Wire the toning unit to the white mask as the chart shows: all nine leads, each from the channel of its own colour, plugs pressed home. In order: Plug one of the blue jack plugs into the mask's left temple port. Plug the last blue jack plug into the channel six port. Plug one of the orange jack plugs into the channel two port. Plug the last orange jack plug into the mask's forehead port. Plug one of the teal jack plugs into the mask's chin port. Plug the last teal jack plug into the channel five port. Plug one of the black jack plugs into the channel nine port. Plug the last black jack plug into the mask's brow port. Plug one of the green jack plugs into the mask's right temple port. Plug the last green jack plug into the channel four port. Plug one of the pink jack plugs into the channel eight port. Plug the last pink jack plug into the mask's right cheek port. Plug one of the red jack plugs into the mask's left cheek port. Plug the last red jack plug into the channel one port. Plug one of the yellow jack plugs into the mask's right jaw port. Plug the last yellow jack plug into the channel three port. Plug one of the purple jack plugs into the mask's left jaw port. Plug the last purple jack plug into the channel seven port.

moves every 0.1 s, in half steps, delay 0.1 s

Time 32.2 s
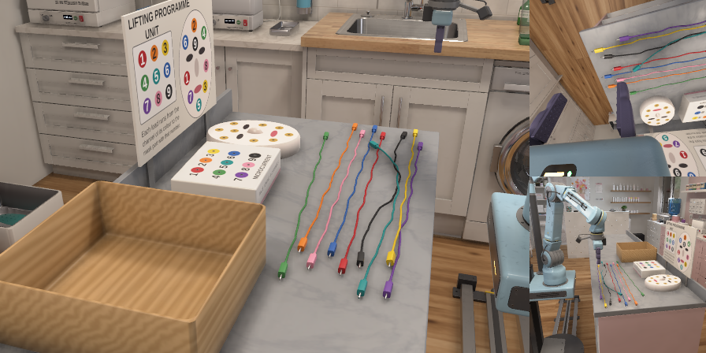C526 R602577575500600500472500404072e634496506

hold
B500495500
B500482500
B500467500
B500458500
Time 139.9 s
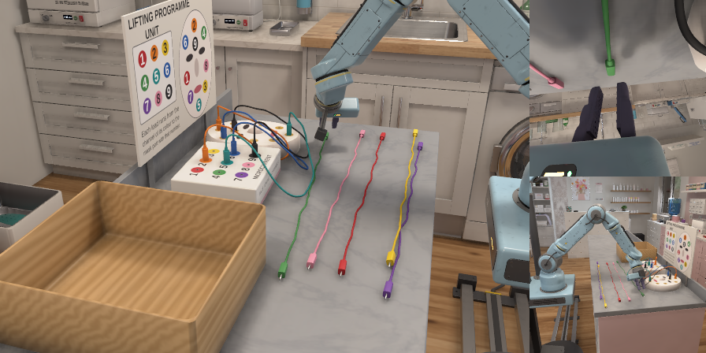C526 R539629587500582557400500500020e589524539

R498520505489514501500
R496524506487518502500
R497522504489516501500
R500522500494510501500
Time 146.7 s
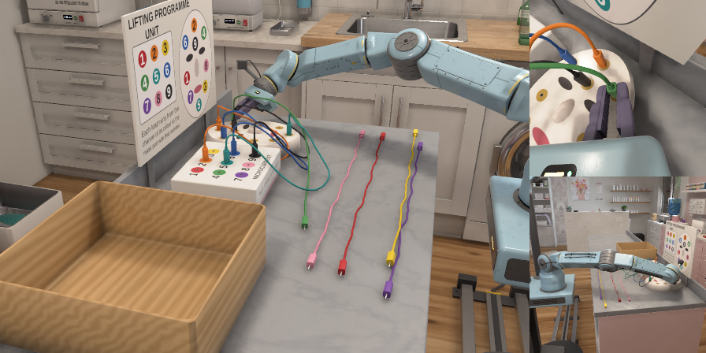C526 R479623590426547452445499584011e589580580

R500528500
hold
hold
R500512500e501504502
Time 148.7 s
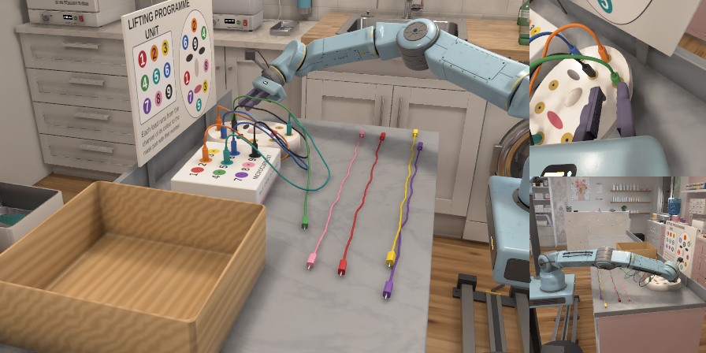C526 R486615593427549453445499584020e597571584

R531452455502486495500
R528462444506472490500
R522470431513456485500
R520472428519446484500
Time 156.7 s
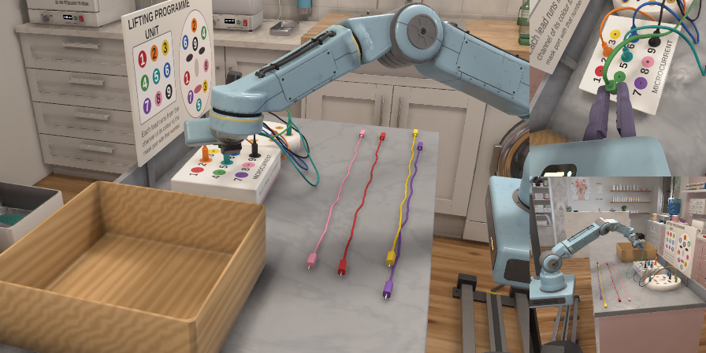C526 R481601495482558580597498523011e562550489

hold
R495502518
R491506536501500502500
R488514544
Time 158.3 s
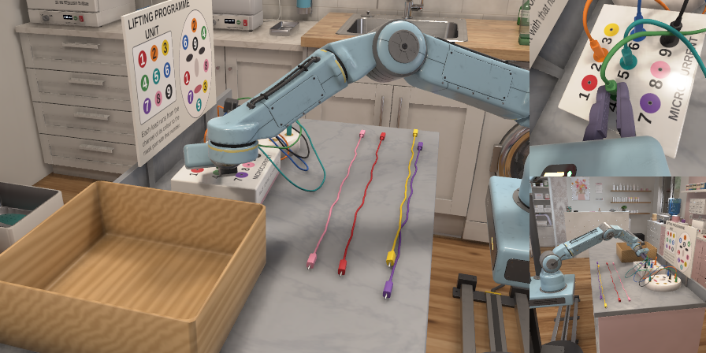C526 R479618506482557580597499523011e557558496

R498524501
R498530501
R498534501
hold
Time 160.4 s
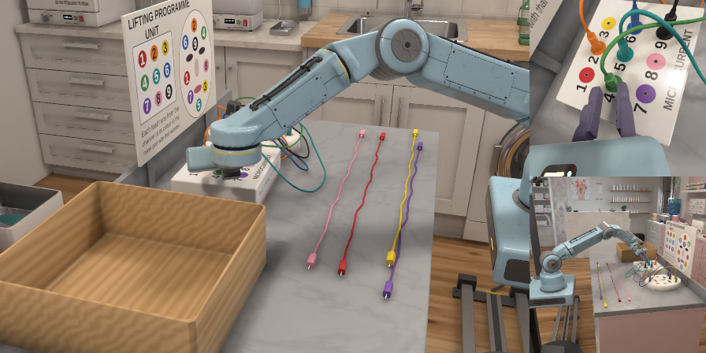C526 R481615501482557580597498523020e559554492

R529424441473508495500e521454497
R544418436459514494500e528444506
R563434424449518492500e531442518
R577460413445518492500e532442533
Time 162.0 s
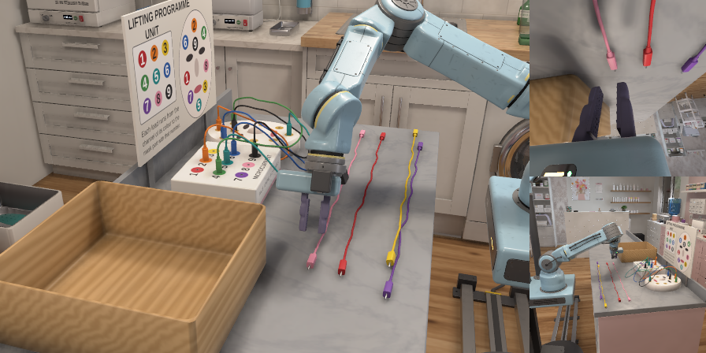C526 R524626448487587452597500475020e567557543

R502512499487506504500e502520521
Re500510509
R500502500
hold
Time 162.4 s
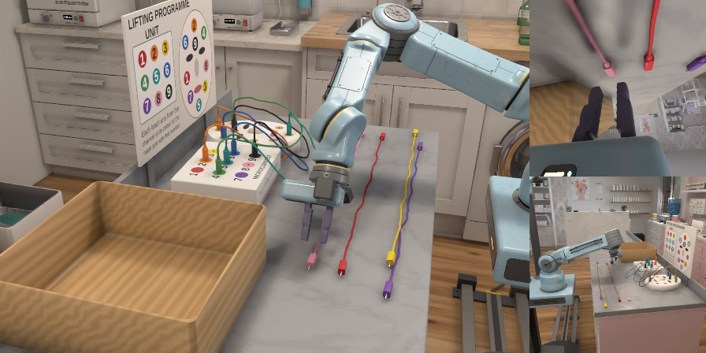C526 R525628448483582445596500471020e567560546

hold
hold
R497510495
R496520491500498500500
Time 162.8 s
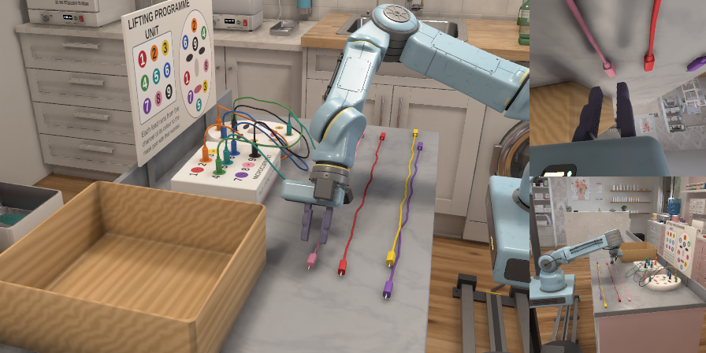C526 R524629447483582445596500471020e566560545

R496524491
R497524495500498500500
R498522496
R499518498
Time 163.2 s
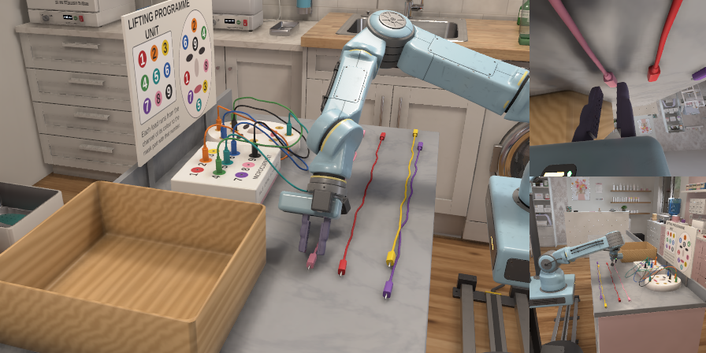C526 R524634446484582445596500472020e564563544

R500512500
R501508502
R498504501
R498502501500500500480
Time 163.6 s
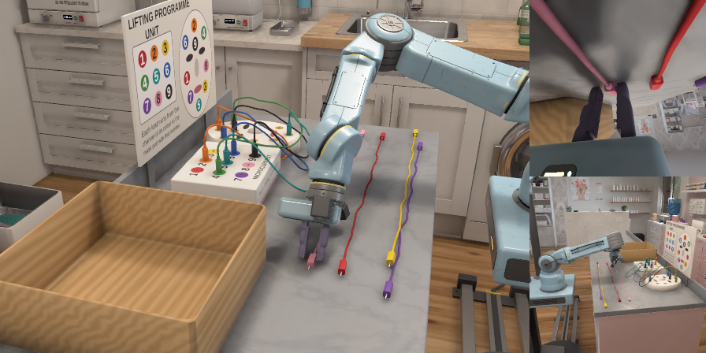C526 R524636446484582445596500472020e564564543

hold
hold
hold
R498498501
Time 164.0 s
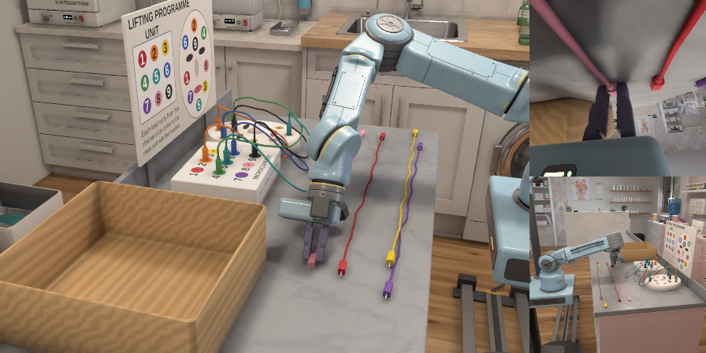C526 R523636446484582445596500472011e564564543

R500492504502498499500
R500484509504496498500
R497468517512492496500
R495454527521486494500
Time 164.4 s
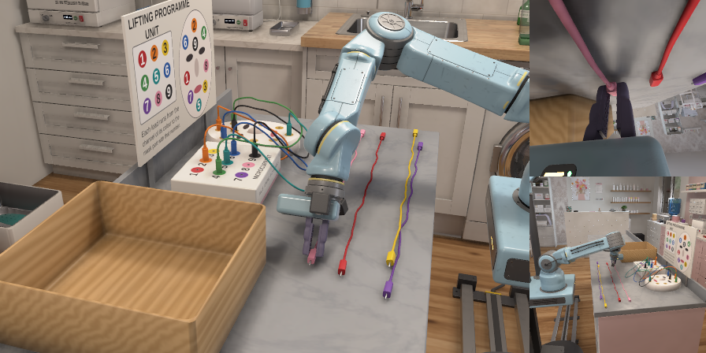C526 R523632448487584448597500475011e565562544

R491440536529482495500
R486434543533480495500
R483430546535480494500e514442464
R479432548538480495500e514444457
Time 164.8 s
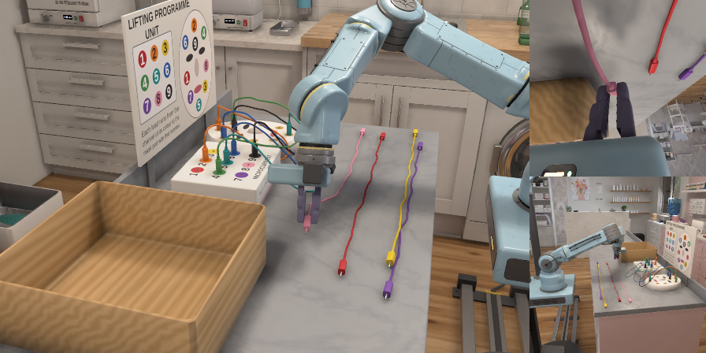C526 R520619457496595468599500490011e568550538

R477434552538480497500e516442452
R475436553539480498500e516442447
R474438555540480500500e515446446
R472440556541482502500e515454446
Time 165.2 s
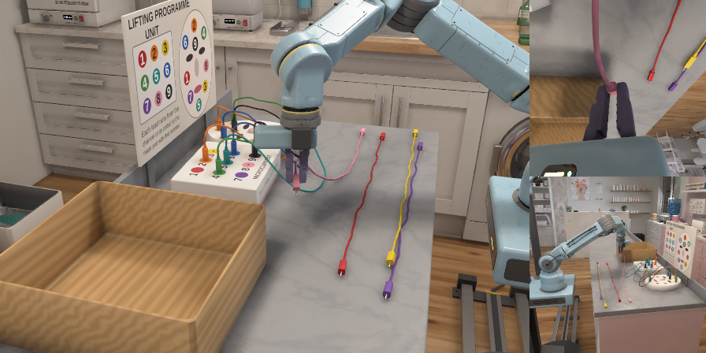C526 R515605469501600496600500505011e571538528

R469444560542482504500
R468450565543482506500
R467454568544482507500
R467460568544482507500
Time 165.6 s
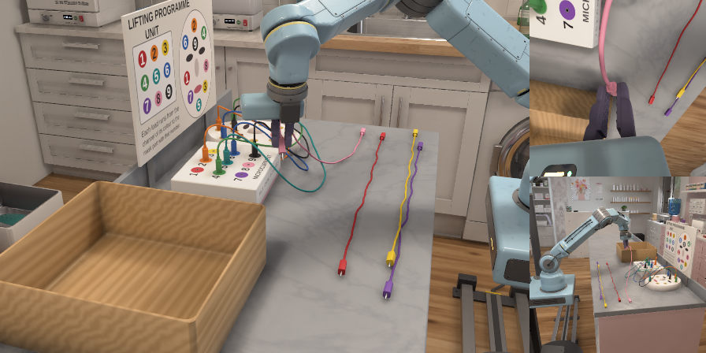C526 R508594482496597526598500518011e575530518

R464466571545484509500
R462472572546484511500
R467482568546484513500
R470494557547484515500
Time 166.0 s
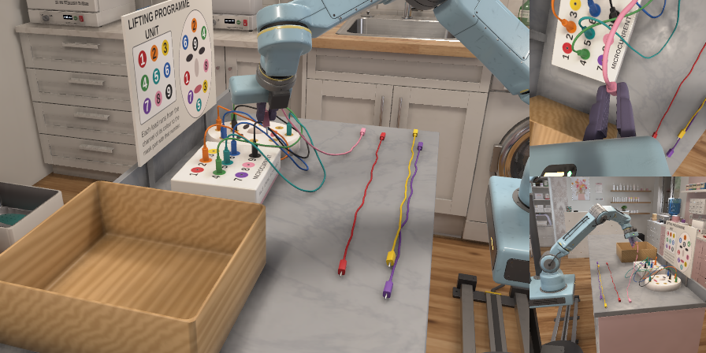C526 R501588497485583554596499529011e577527511

R477510543546484515500e496502484
R485522528541486515500e492506484
R492522515533488513500e494506483
R496514504521492510500
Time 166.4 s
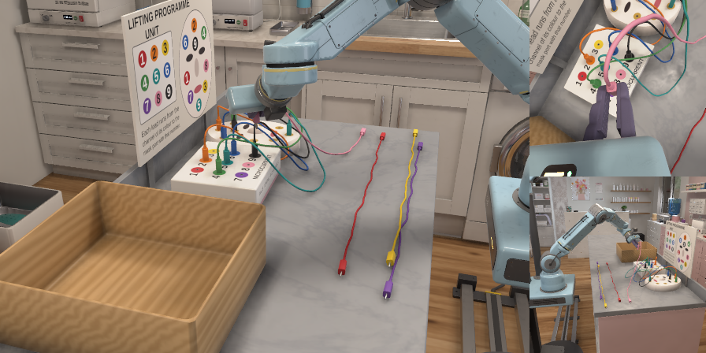C526 R498591504471562573592499538011e576527508

R499508503509496505500
hold
R500500500
hold
R499500503
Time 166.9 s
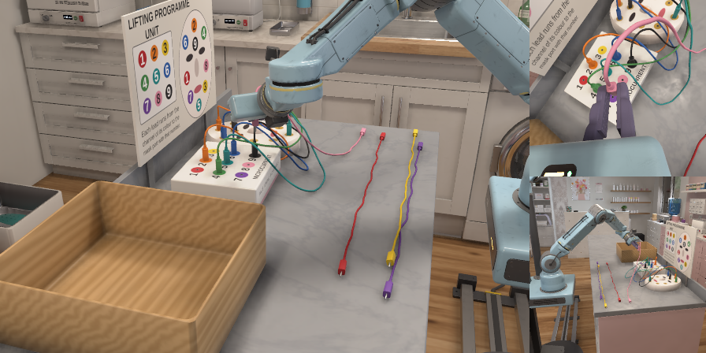C526 R497592504468558575592499540011e576528507

R492500520502500499500
R484502539
R481506547501502502500
R482510545
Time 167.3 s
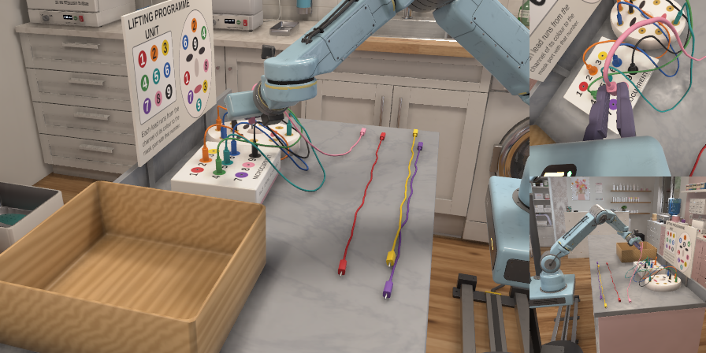C526 R495593511469558575592498539011e575529510

R486526531
R493544517
R498558505e478528511
R500566500e476534510
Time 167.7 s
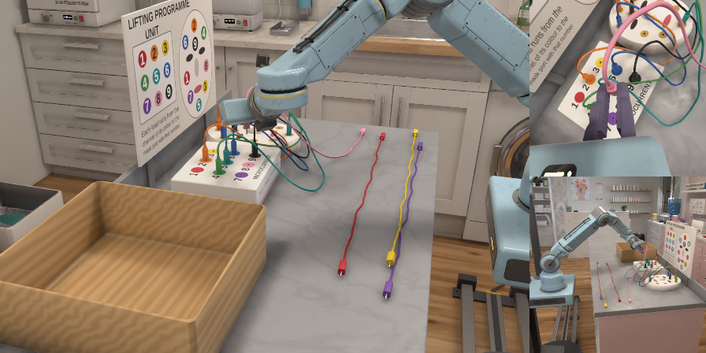C526 R493601515469558575592499539011e572533513

R500566500e476534505
R502558499e480528501
R502542499e485522501
R500528500
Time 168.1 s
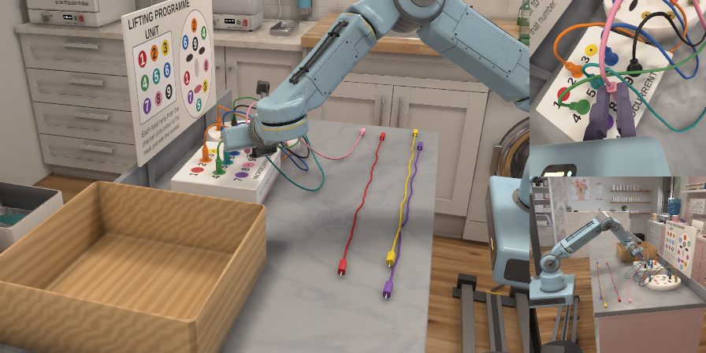C526 R493614515469558576592499539011e567539513

R500516500
R500512500
R500510500
R500514500
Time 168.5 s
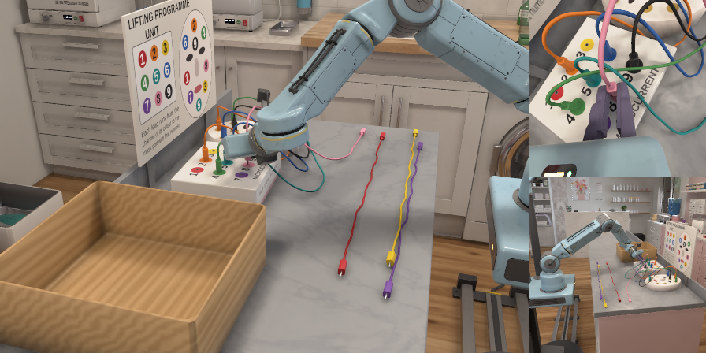C526 R493616515468557576592499539011e566541513

hold
R498514501499498498500
hold
hold
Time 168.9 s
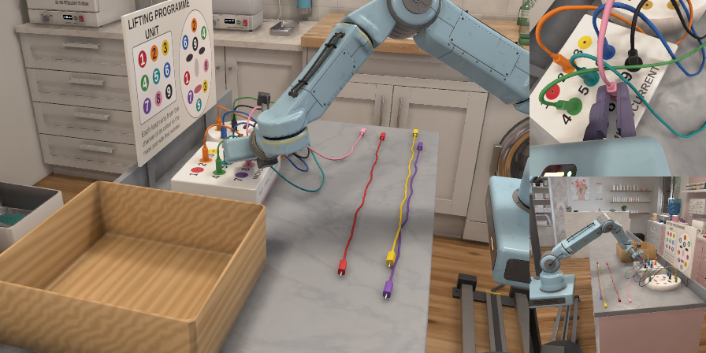C526 R493617515468557576592499540011e566541513

R497508499
R497514499
R497518499
R498522501
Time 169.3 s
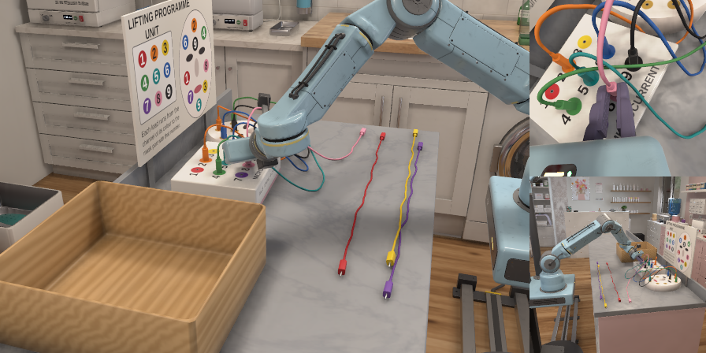C526 R493618515468556576592499539011e566542513

R498526501
R498526501
hold
hold
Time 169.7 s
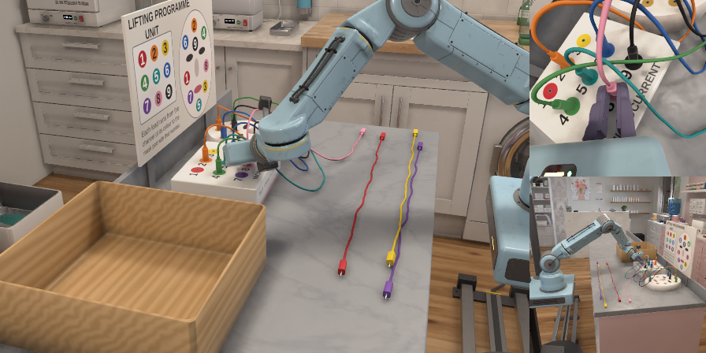C526 R493619515467556576592500539011e565542512

hold
R498512501
R500500500
R500496500
hold
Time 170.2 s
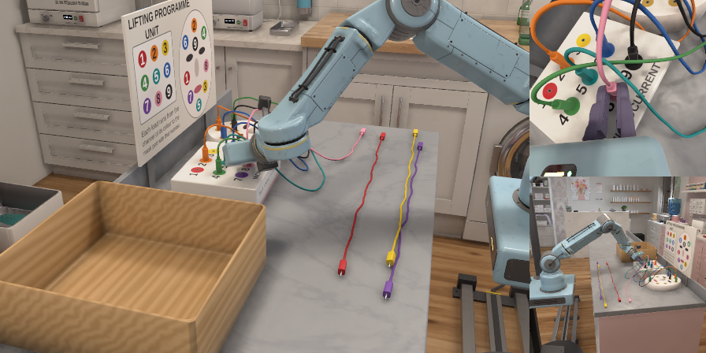C526 R493619515468557576592499540011e566542513

hold
R500498500500500500510
R502500499500500500509
hold
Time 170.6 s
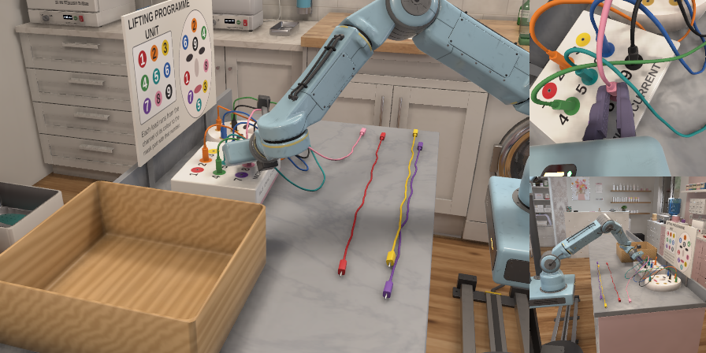C526 R493619515468557575592499540014e566542513

R504500500
R506496495
R506490490
R506488486e503496496
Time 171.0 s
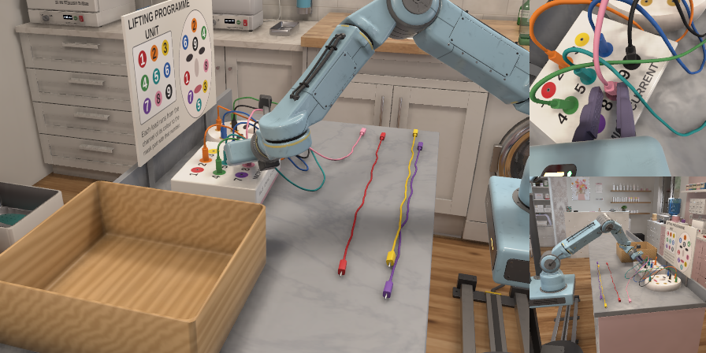C526 R494618515468557575592499540020e566540512

R508486485500504500500e503496496
R513474480495516498500
R522460476487532495500
R533446490480546496500
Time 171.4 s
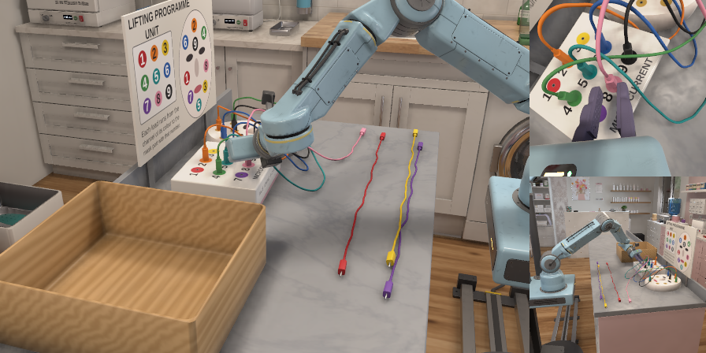C526 R497613511475560576595499532020e567539510

R541438511476556496500
R548442534475562499500
R550452547476562501500e521480543
R551460557475560503500
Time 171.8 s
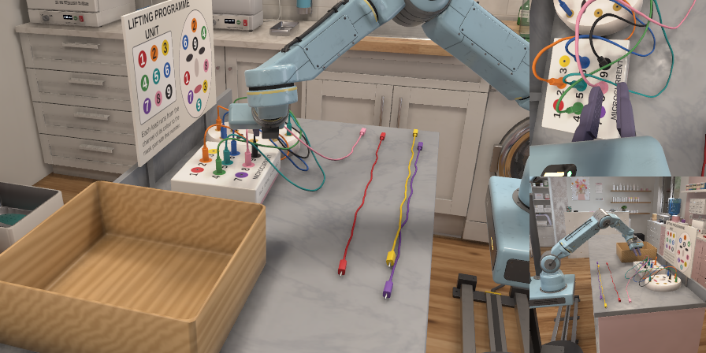C526 R506601514506573569600500491020e572533514

R551464562476560505500
R551468562478562509500
R549472563478562511500
R549476567480562514500e546480575
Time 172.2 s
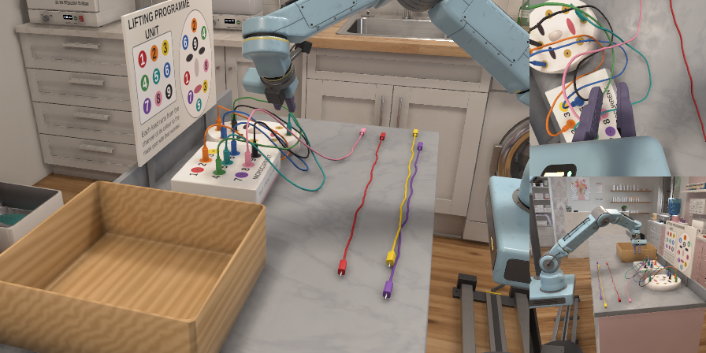C526 R517593527529584546585499448020e579528528

R548478565481560516500e553480576
R548482565484560517500e561478573
R549482567486560521500
R550484569489560523500
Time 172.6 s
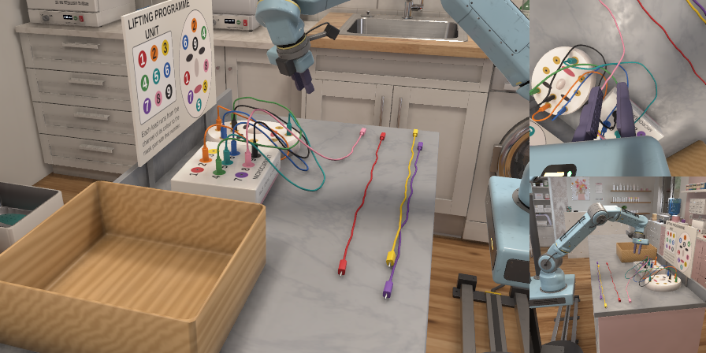C526 R527589541532593520553499415020e592523543

R550488569491560522500
R550492569494562523500
R547494568496560524500
R548498565499558525500e581476529
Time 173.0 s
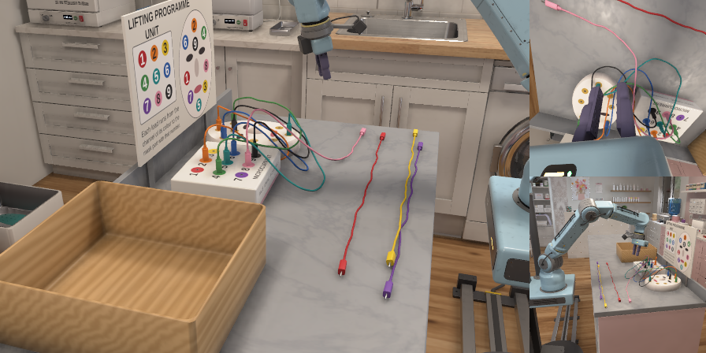C526 R538586557520598502510500400020e610517553

R547504568503560523500e580478521
R549510572505562524500e576476509
R548514570507562523500e569476499
R546522566511560522500e556478492
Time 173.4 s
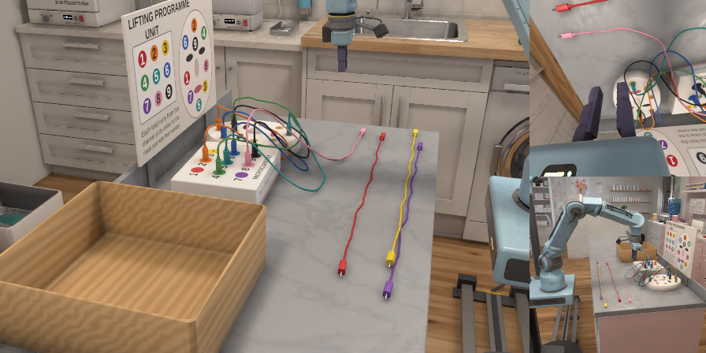C526 R548588571501600499465500406020e626512555

R544534565515560522500e544480489
R539546557516560519500
R535556552518560518500
R526560543519556515500
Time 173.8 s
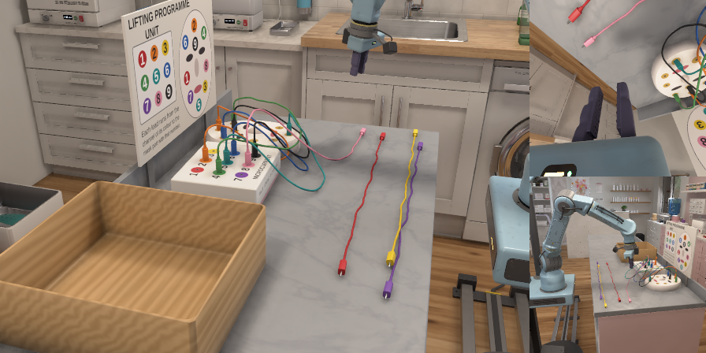C526 R558596585488599512427500432020e632509553

R519560533517552512500
R514562524518548509500
R512560519519544506500
R507556514518544505500
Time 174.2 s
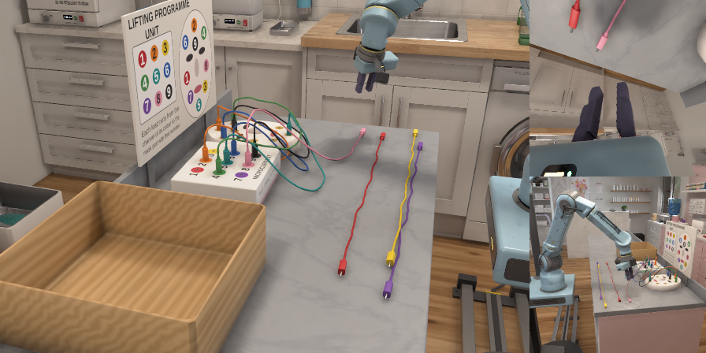C526 R562610592488595530407500464020e624509550

R504554512518546505500e436518487
R503550510520546504500e431524487
R504546507521548501500e429528486
R500542504521552498500e426534490
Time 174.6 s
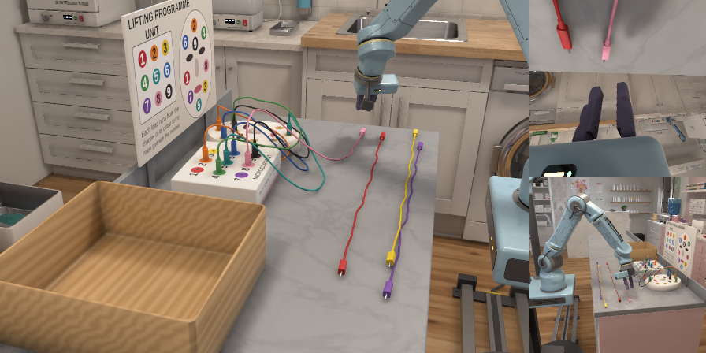C526 R563621594499589545400500497020e609514547

R498536505521550497500
R499526503516538496500
R500516500510524497500
hold
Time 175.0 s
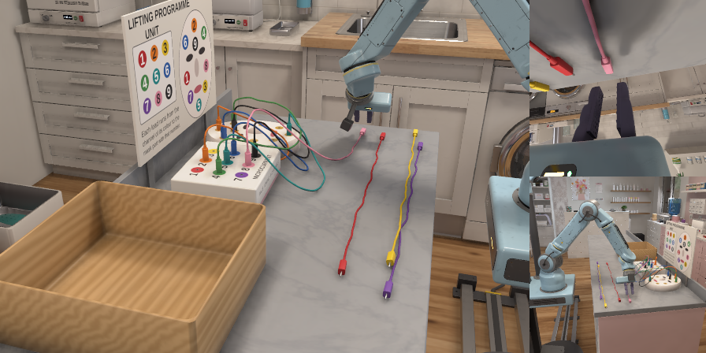C526 R563628595517583554404500529020e598520546

hold
hold
hold
R501510502500502500500
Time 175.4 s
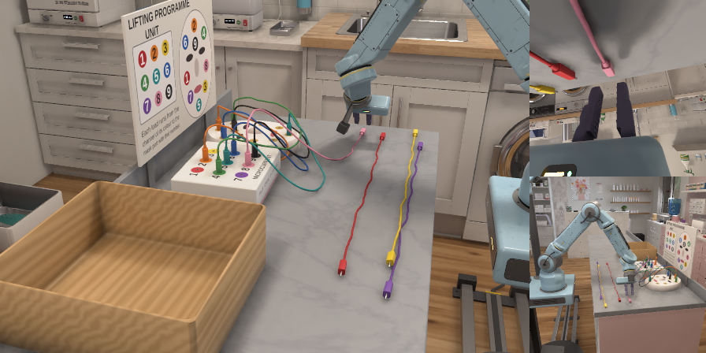C526 R563629595518582554405501531020e597521546

R504518503
R504522503500502500500
R503520501
R501520502
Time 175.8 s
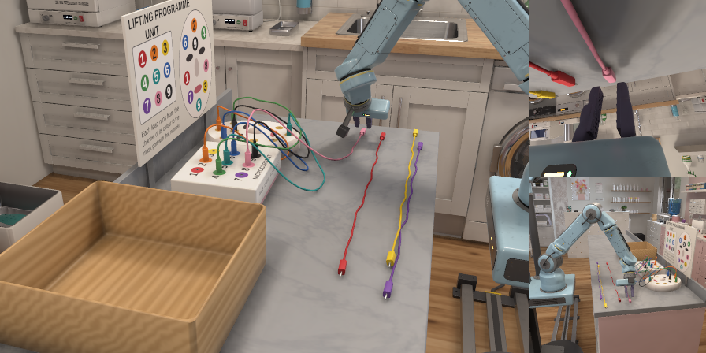C526 R564633595519582554405500533020e595523547

R500518500
R500514500
R500508500
R502504499
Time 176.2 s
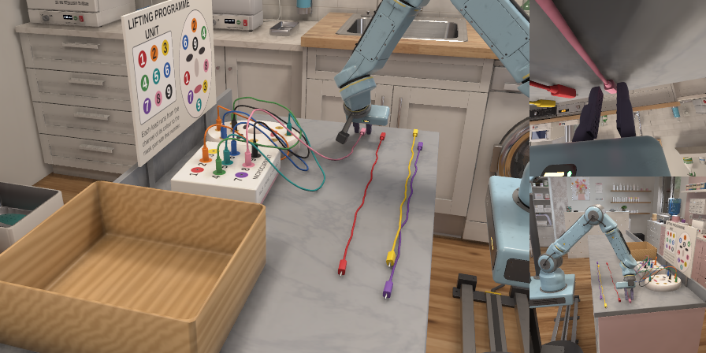C526 R564636595519582554405501533020e594525548

R502502499500502500480
R502500499
hold
hold
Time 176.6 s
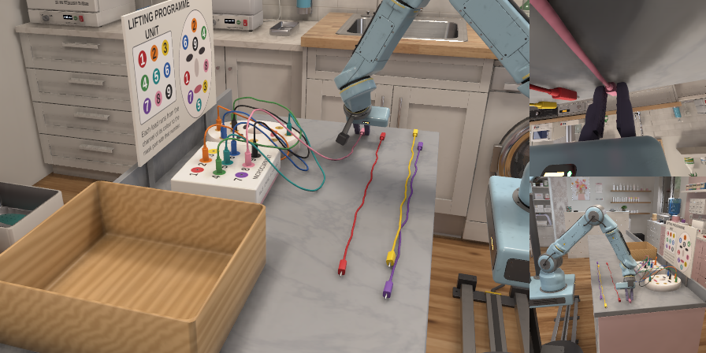C526 R564636595520582554406501534011e593525548

R500498500
R498492496498500501500
R495482494495502503500
R488464493486506507500
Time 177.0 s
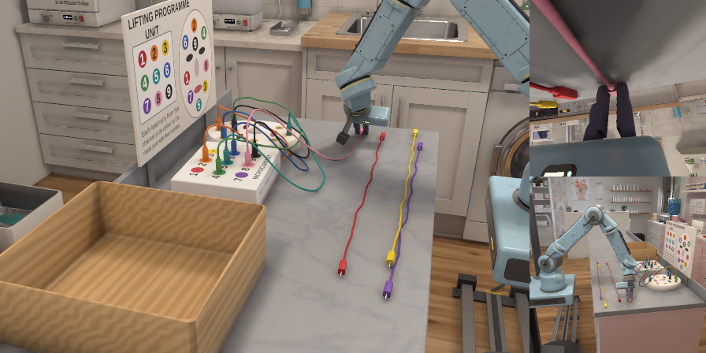C526 R564635595519583553406500534011e595524548

R478448491476510510500
R465434493469514513500
R451426495465516515500
R444424499463514516500e542498535
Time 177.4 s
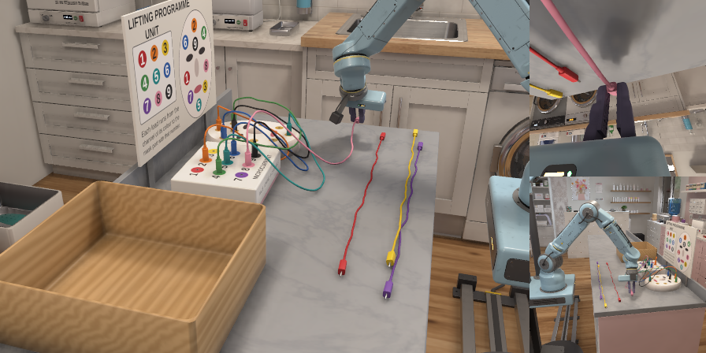C526 R558623593516592536409500542011e605519551

R440428501462514519500
R437434504461514521500
R431434505461514524500
R428440504461514524500
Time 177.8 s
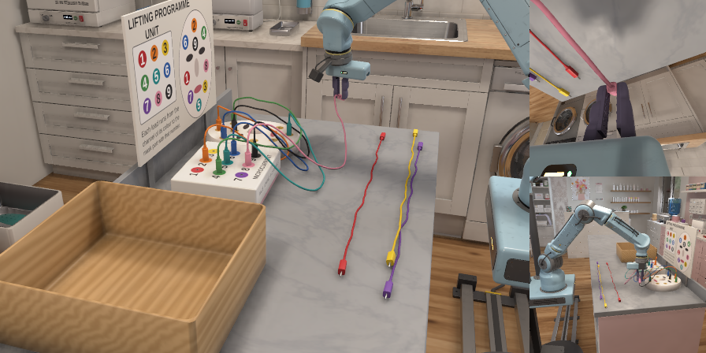C526 R544607593505600508414500551011e609522559

R425448506463514525500
R419460507462514528500
R414472507461512530500e476566550
R408488508461512530500e470582553
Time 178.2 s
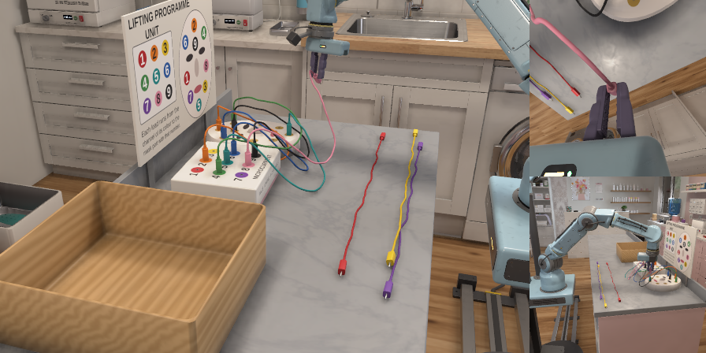C526 R528597595485597480420500560011e605533568

R410504507462512532500
R424524504461514535500
R443536502461512535500
R462542501464512536500
